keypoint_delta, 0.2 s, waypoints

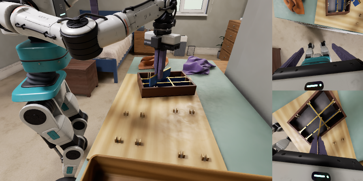R 94 264 575, 0 100 0, 74 0 -68, 4. L -185 102 777, 0 100 0, 18 0 -98, 128. Base. Camera 373, 0 50 86, 100 0 0

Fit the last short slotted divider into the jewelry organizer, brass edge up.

R488502539502500494499500505 L500500500 B500500500
